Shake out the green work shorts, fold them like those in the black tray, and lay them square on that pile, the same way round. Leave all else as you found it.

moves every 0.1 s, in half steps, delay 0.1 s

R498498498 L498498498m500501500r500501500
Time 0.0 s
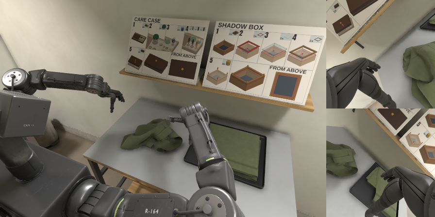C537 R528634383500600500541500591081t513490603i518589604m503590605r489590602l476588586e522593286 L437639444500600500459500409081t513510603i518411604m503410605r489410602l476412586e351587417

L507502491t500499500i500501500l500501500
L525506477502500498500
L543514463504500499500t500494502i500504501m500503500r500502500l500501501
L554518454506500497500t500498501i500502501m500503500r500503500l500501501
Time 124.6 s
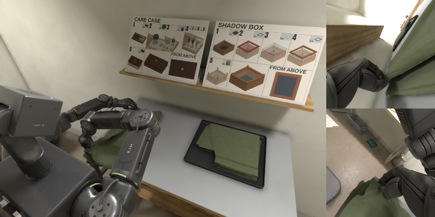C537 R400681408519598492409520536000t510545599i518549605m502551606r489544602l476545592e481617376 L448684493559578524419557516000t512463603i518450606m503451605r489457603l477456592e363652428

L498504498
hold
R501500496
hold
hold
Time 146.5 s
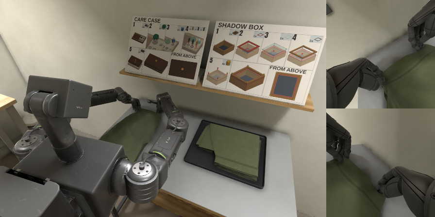C537 R487689492476597499514505599000t511551596i518542603m503544603r490548602l477550592e511639395 L453690500520597486459495409000t515457601i518449607m503461603r490461602l477460592e380632435

R502488502500500498500t501476509i500510502m500507502r500504500l500503500 L501484496504500499500t501485492i498522491m501501499r500501500
R500492502501500496500t501472508i501515502m500511501r500508500l500507500 L501484496506498497500t500488494i497520492m500501499
R500494500503500494500t502478508i500511503m500505501r500501500l500502500 L501482494508498497500i497520493
R500494500503502494500t501473508i501516503m500510501r500506500l500506500 L499482494508498497500
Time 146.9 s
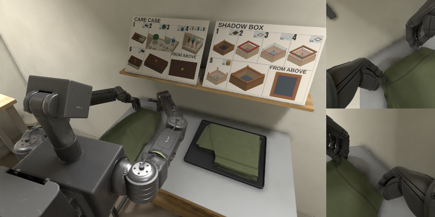C537 R487688493477597499514504599004t511535602i518550604m502552605r489555602l477556592e509638396 L453688500522597489460498408000t515457601i517449607m503460603r490462602l477460592e378631435

R502494500503502494500t501489503i499505501m501503501r500501500l500501500 L499480494508498497500
R502494500t500491500i500507500m501507500r500506500l500506500 L501480494508498497500
R502496498501500496500t500497500i500502500m501502500r500501500l500502500 L501478496508498497500
R502496498501500494500t500492500i500507500m500507500r500506500l500507500 L501478494509498495500
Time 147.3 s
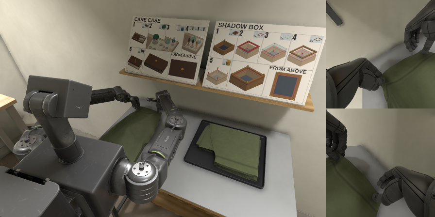C537 R487687493480598500515503599026t512521604i518559605m503559605r489559602l477561592e509638396 L453685500523597494461504408000t514458601i514449607m503460603r490462602l477460592e375629435

Rt500497500i500502500m500502500r500502500l500502500 L501478492507498495500
R500496498503502494500t500493500i500507500m500507500r500507500l500507500 L501478492506498497500
R500496498503502494500t500497500i500502500m500502500r500503500l500502500 L501476494508498497500
Rt500493500i500507500m500507500r500507500l500507500 L503476494508498497500
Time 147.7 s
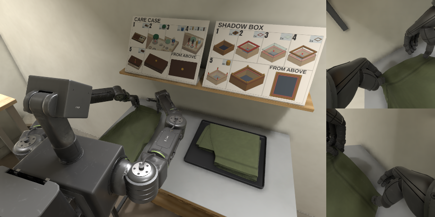C537 R488687494483599501516501599037t512515604i518564605m503564605r489565602l477567592e509637396 L453681500525597498462508408000t514458601i514449607m503460603r490462602l477460592e373627435

R501496496501500496500t500497500i500502500m500502500r500502500l500502500 L503476494508498497500
R501498496501500496500t500493500i500507500m500507500r500507500l500507499 L503478492506498497500
R501498496501500496500t501493500i500507500m500507500r500507500l501504500e494500501 L501478494506498497500e496488499
Rm500506500e494500501
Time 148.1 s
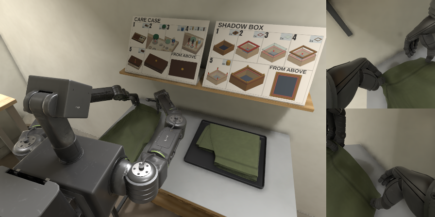C537 R488687494485599502516501599050t512508604i518571605m503571605r489571602l477573592e509637396 L454678499527596503463513408000t515458601i514449607m503460603r490462602l477460592e371626434

hold
Rl500501500
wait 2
Rl500501500
hold
R501498494
hold
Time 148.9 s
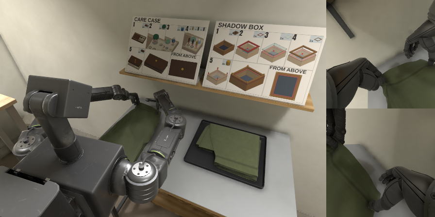C537 R488687494486599502516501599056t513505604i518574605m503574605r489574602l477575592e509637396 L454677499528596503464514408000t515458601i514449607m503460603r490462602l477460592e371624434

hold
hold
hold
R499504496498500498500
R496510498496500498500
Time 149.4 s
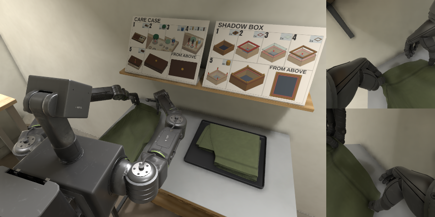C537 R488687493486599502516501599056t513505604i518574605m503574605r489574602l477576592e509637396 L454677499528596503464514408000t515458601i514449607m503460603r490462602l477460592e371624434

R492516497493502495500
R490520499491502495500
R490520499491502495500
R492516497493500495500
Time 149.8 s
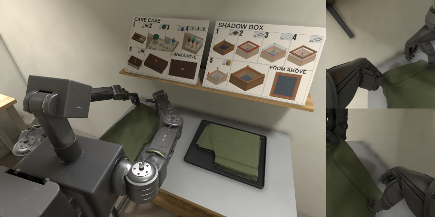C537 R487690494488599497517505598056t513505604i518574605m503574605r489574602l477576592e504638398 L454677499528596503464514408000t515458601i514449607m503460603r490462602l477460592e371624434

R497510496
R499504496498500498500
hold
Rt499500500
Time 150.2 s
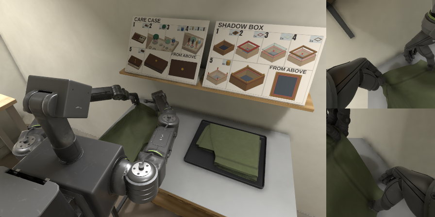C537 R486691494490599495517507598056t513505604i518574605m503574605r489574602l477576592e501638399 L453677499528596504464514408000t515458601i514449607m503460603r490462602l477460592e371624434

hold
hold
R499500494t500503500i500499500m500499500r500495500l500496500
R499502492t500508500i500496500m500498500r500494500l500494500
Rt501514499i500493500m500496500
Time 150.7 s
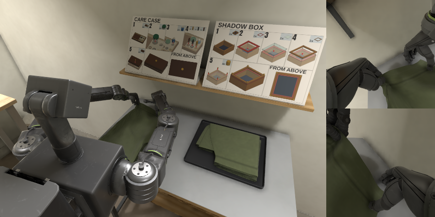C537 R486691494490599495517507598054t512507604i518573605m503573605r489571602l477571592e501638399 L454677499528596503464514408000t515458601i514449607m503460603r490462602l477460592e371624434

R499502492t501513499i500493500m500495500r500496500l500497500
R499502492t501516498i499491499m500493500r500496500l500497500
R499502490t500511499m500493500r500494500l500495500
Rt499493501i500501500m500497501r500501500l500501500
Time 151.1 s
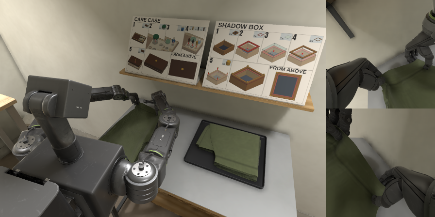C537 R486691493490599495517507598031t513522603i517562605m503566605r489565602l477567592e503638398 L453677499528596504464514408000t515458601i514449607m503460603r490462602l477460592e371624434

R499502492t499490502i500502501m500497501r501500500l499500500
R499502492t499488502r500501500l500501500
Rt499496500i500498500m500497500r500497500l500497500
R499504492t499500500m500498500l500498500
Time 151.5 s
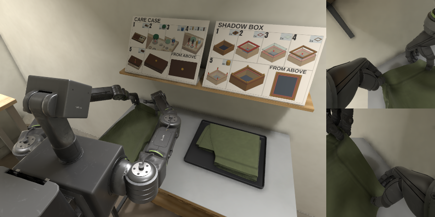C537 R486691492490599495517507598038t513514605i517564606m503564605r490565602l477567592e504638398 L453677499528596503464514408000t515458601i514449607m503460603r490462602l477460592e371624434

R499504492t500503500i500497500m500497500l500498500
R499502492t500505500i500498500m500499500r500494500l500494500
R499502492t501510498i500495499m500497499r500494500l500494500
Rt501517496i500492498m500495499r500494500l500494500
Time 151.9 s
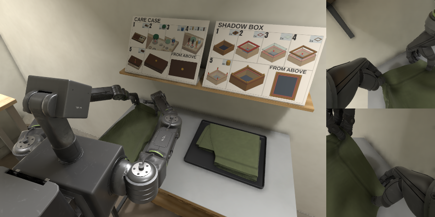C537 R486691491490599495517507598031t512518604i517561605m504561605r490559602l477561592e505638398 L454677499528596504464514408000t515458601i514449607m503460603r490462602l477460592e371624434

R501502494t502518495i500491498
R501502494i500493499m500495499r500497500l500497500
Rt501509497i500494499m500496499r500496500l500497500
Rt500504500i500496500r500496500l500496500
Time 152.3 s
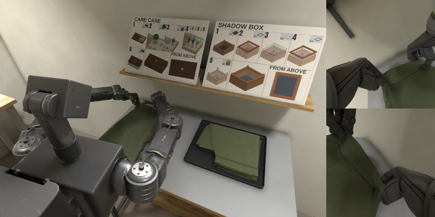C537 R486692491490599495517507598008t514533600i517553604m504555604r490555602l477557592e506638397 L454677499528596503464514408000t515458601i514449607m503460603r490462602l477460592e371624434

Rm500498500
Rt500505499i500496499m500497500r500497500l500497500
Rt500506498i500494499m500496500r500497500l500497500
R499502494t500506498r500497500l500497500
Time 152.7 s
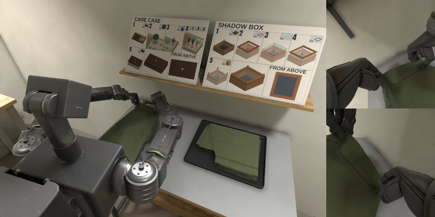C537 R486691491490599495517507598004t514535601i517551604m504552604r490552602l477553592e506638397 L453677499528596504464514408000t515458601i514449607m503460603r490462602l477460592e371624434

Rt500506498i500494499m500497500r500497500
R499502492t500507498m500497499l500498500
Ri500494498r500498500l500498500
Rm500497499r500498500
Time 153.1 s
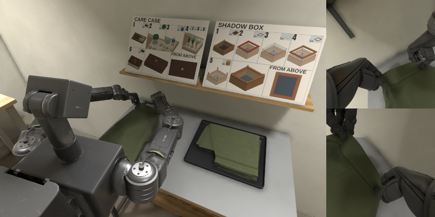C537 R485691491490599495517507598002t514536601i518550604m503550604r490549603l477550592e506638397 L453677499528596504464514408000t515458601i514449607m503460603r490462602l477460592e371624434

Rt500507497i499493498r500497499l500498500
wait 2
R501502494t500508497m500497499r500499500
hold
Ri500493498
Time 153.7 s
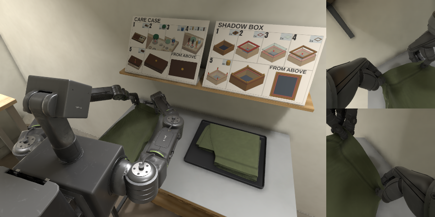C537 R485691490490599495517507598001t514536601i517549604m503549604r489547602l476548592e507638397 L453677499528596503464514408000t515458601i514449607m503460603r490462602l477460592e371624434

Rm500497499l500499500
R501502496r500498500
Ri500492498m500496499
Rt501509497
hold
Rl500499500
Rt501510496i500491497m501496499r500498500
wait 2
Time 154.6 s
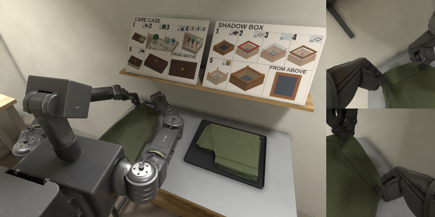C537 R485691490490599495517507598000t514536602i518549605m504548605r489545603l476546592e507638397 L454677499528596504464514408000t515458601i514449607m503460603r490462602l477460592e371624434

Rm500496498l500499500
R501498496502500500500t500511496 L500502498
R502486496510502501500 L502508502502498500500
R504474497518502502500m500496498 L503516506504498501500
R504464499524502503500i499491497r500499499 L504520513506498499500
R506464501526502503500m500496499 L504520515508498499500
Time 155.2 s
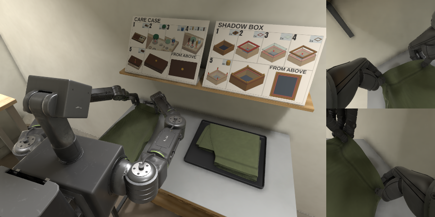C537 R486689491489599501518501598000t514537602i518548605m503548604r489544603l476545592e512638395 L454679500528596505464515408000t515458601i514449607m503460603r490462602l477460592e372626434

R507468507528502506500m500496499r500499500l501499500 L506520519508498499500
R509476511530502504500e526498489 L505518523508498499500
R510484515530502504500t501511495i499491497m500496498r500499500e520506488 L508516529510498497500
R513492524532502500500e509512493 L510512535517496494500
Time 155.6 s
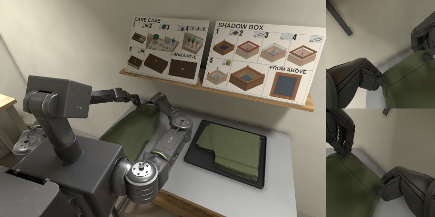C537 R487684493488598517519486597000t514537602i518548605m503547605r489544603l477545592e517637392 L455682504528596509465519408000t515458601i514449607m503460603r490462602l477460592e375629435

R514502536534504498500 L513512542523494491500
R513504540535506496500r500499500 L511508542528492489500
R509498527531506496500t501512495l500499500 L507498527528494489500t501486493i502521492
R501482506527504495500 L501482506526494489500t502481489i502524490m501503498
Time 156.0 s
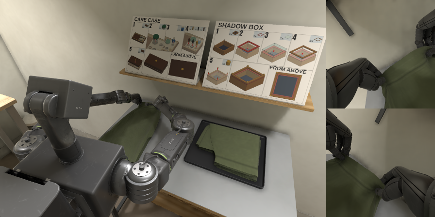C537 R489684499489593535521468592000t514536602i517547605m503546604r489543602l477544592e516641392 L457684511532592521469531410000t515458601i514449607m503460603r490462602l477460592e378634434

R496456485523504497500 L496456485522494489500t500486493i500521492m500502499e466510496
R491436473521504497500 L494436471519494490500t498487494i497520493m500501500
R492426465518504498500 L490424465519496492500t498486493i496519492
R491426461518502498500 L489426460517496494500t498482490i493519492m500502499
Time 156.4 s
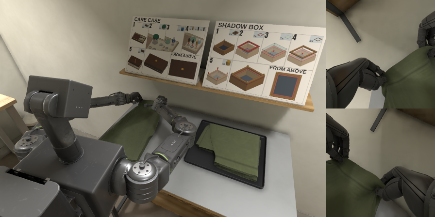C537 R489677498492588547523456587000t514537602i517547605m503546604r489542602l477543592e522642389 L456677510536587534474544414000t517459602i522451607m503460603r490462602l477460592e371635434

R489434458514502498500 L489434458513498494500t500478487i495523490m500504498
R488440454512502498500e533488478 L488440454509498495500t502475483i495526488m501505497
R486446450508502499500e531484480 L486446450508498497500t504471480i498529486m501506497
R486450448508500499500e531482480 L486450448506498497500t505468476i497531484m501507496
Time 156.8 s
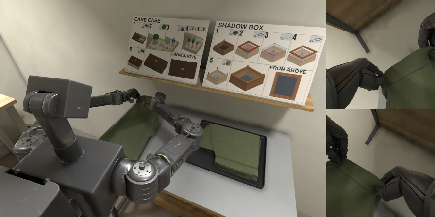C537 R487666492494584554523448583000t514537602i517547605m503546604r489542602l477543592e528640385 L454666503538583541477551417000t515458602i519450607m503460603r490462602l477460592e363633433

R484454448506500499500e524488483 L485454446506498497500t504467474i496532483m501508495
R484458448e522490483 L486458448504500499500i496533482m502508495
R486462450e520490484 L486462450
R486464452e518486486 L488464452
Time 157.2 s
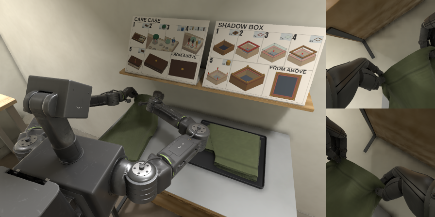C537 R484659483495582557523446581000t514537602i517547605m503546604r489542602l477543592e532638381 L452659495539581544479554419000t515457601i519450607m503462602r490462602l477460592e358631431

R488468452 L488468452t504468475i496533483m502506496
R486470454498500502500 L488470454498500502500t503474482i497529487m501504498
R487474456 L487474456t502480488i497525490m501502499
R489474458496500501500 L489476458496502501500t500486493i498521492m501500500e482478496
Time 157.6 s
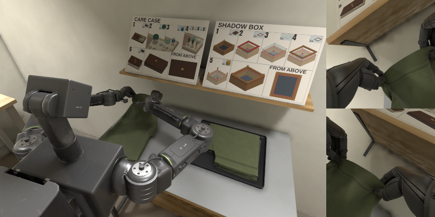C537 R482654476494582557523446581000t514537602i517547605m503546604r489542602l477543592e535636379 L450653487539581544478554419000t515457602i519450608m503462602r490462602l477460592e354628430

R489476460 L489478460
R491478461e511484491 L489478460m501501500
R489480462498498500500e509482493 L489480462498500502500
R490484466e507488493 L492482467
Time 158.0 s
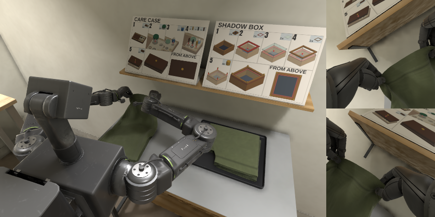C537 R480650469494583555524447582000t514537602i517547605m503546604r489542602l477543592e537634378 L448650481539582542478553418000t515458602i513449607m503461603r490462602l477460592e350625429

R493488477 L495490477
hold
hold
hold
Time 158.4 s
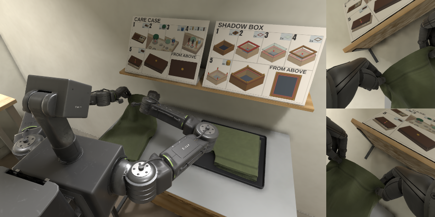C537 R479648466494583555523448582000t514537602i517547605m503546604r489542602l477543592e537633377 L447648478538582542477552418000t515458602i514449607m504461603r490462602l477460592e350624429

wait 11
L498498498
B499500500
B493500500
B480499500
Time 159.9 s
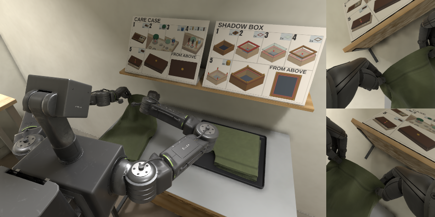C537 R479649466494584555523448582000t514537602i517547605m503546604r489542602l477543592e537633376 L447649477538583541477552417000t515458602i514449607m504461603r490462602l477460592e349624428

B465499500
Ll500501500 B453499499
B444499499
B438498499
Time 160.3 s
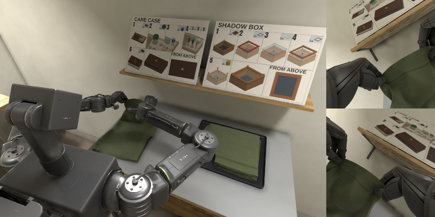C537 R474648448494583555523448582000t514537602i517547605m503546604r489542602l477543592e532633359 L442648460538582542477552418000t515458602i514449607m504461603r490462602l476460592e344624411

B436498500
B438498499
B444499499
B454499499
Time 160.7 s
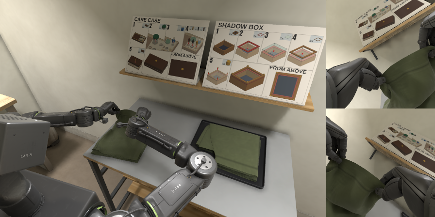C537 R467648423494583555523448582000t514537602i517547605m503546604r489542602l477543592e525633334 L435648435538582542477552418000t515458602i514449607m504461603r490462602l477461592e338624387

B467499500
B481499500
hold
hold
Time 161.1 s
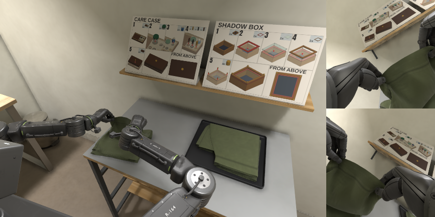C537 R465648414494583555523448582000t514537602i517547605m503546604r489542602l477543592e522634325 L433648426538582542477552418000t515458602i514449607m504461603r490462602l477461592e335624378

hold
hold
hold
hold
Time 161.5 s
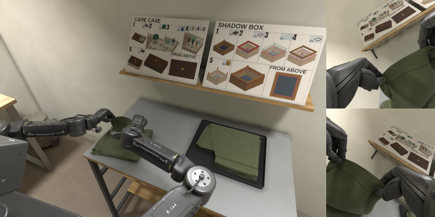C537 R465648415494583555523448582000t514537602i517547605m503546604r489542602l477543592e523633325 L433648427538583541477552418000t515458602i514449607m504461603r490462602l477461592e335624378

hold
hold
hold
hold
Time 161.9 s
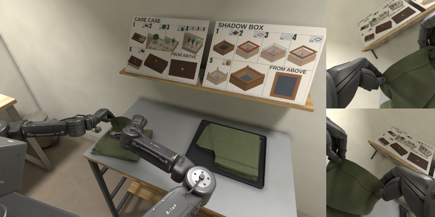C537 R465648415494583555523448582000t514537602i517547605m503546604r489542602l477543592e523633325 L433649427538583541477552418000t515458602i514449607m504461603r490462602l477461592e335624378

hold
hold
hold
R496502487 L494502485
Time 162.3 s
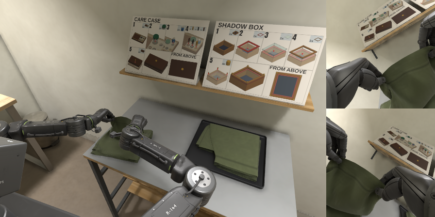C537 R465648415494583555523448582000t514537602i517547605m503546604r489542602l477543592e523633325 L433648427538583541477552418000t515458602i514449607m504461603r490462602l477461592e335624378

R491506479 L489508474
R486512470498500500500 L484512464498500500500
R484514468 L483514460
R482518465 L481518459496500501500
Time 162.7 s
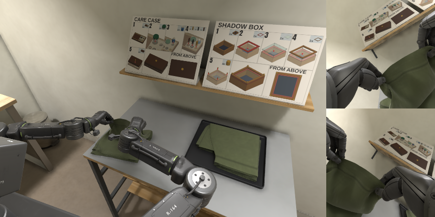C537 R463650411494584554523448582000t514537602i517547605m503546604r489542602l477543592e523635325 L431650422539583541477552417000t515458602i514449607m504461603r490462602l477461592e332625377

R482520463498498500500 L483520458
R483524462496498501500 L481524455
R483526460 L482528451498500502500
R481530459e501512496 L480532449496500501500e481510490
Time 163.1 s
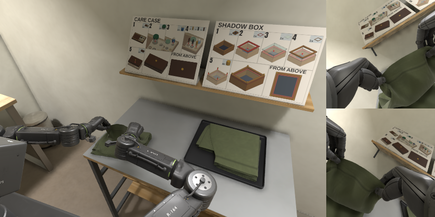C537 R460654405493585553523450583000t514537602i517547605m503546604r489542602l477543592e523637324 L428654415538583540477550417000t515458602i514449607m504461603r490462602l477461592e329628375

R481534457496500499500 L480534449496502501500e481508490
R483540458496500499500 L480540449494502501500
R485544458494500499500 L482544449
R487548458494498501500 L486548452494500503500
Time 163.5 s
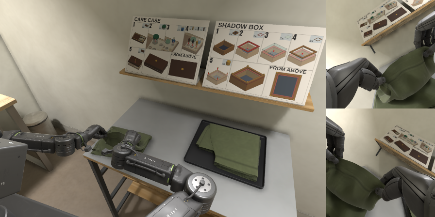C537 R457660398493586551523451584000t514537602i517547605m503546604r489542602l477543592e523640323 L424661407538585537476548416000t515458602i514449607m504461603r490462602l477461592e326630373

R489552458494498501500e502524486 L488552452
R491554459494498501500e502524484 L490554454496502503500
R491554463e500526486 L489556456496502503500
R490554465494500501500e500528488 L491554461494502503500
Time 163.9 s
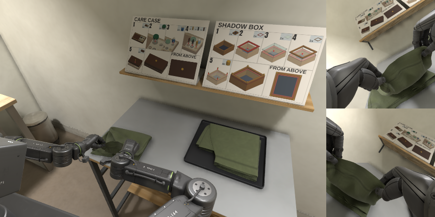C537 R456669392492587548522454586000t514537602i517547605m503546604r489542602l477543592e524645320 L422670400537586535475546415000t515458602i514449607m504461603r490462602l477461592e325634372

R492552469494500501500e499526490 L490552465
R493548473494500501500 L492548469494502501500
R493546477 L491546473494502501500
R495544479496498501500 L493542475
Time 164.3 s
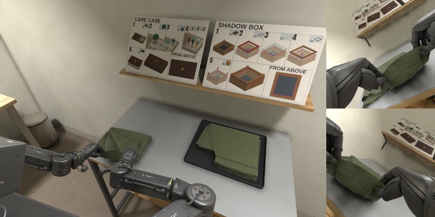C537 R454678387492589546522457587000t514537602i517547605m503546604r489542602l477543592e524649319 L421678394536588532473542413000t515458602i514449607m504461603r490462602l477461592e324638371

R494542481496498501500 L495540477496500503500
R496538483494498501500 L497540479
R496536483 L496536483496500501500
R498524488 L498524488
